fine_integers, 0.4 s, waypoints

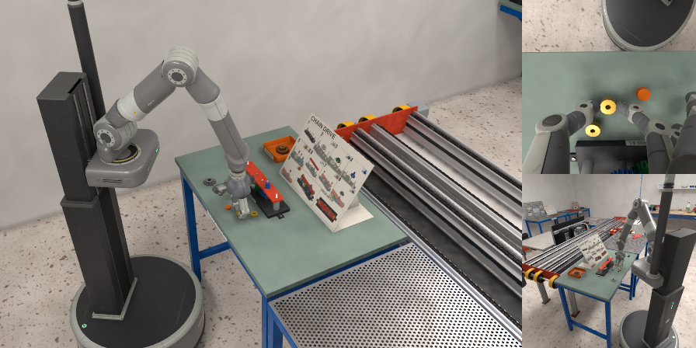R 486 10 24, 0 0 -100, -48 87 0, 24, tips 0 -26 176, 30 122 159, 0 21 178, -30 119 162. Base. Camera 704 -1501 1352, -7 80 -60, 100 9 0
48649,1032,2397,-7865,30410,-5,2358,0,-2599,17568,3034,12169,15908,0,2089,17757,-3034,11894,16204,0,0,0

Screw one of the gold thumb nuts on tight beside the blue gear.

49622,1330,5196,-7867,30409,-6,767,0,-1037,17053,3034,10914,16899,0,-40,16945,-3034,10948,16910,3,4,-2
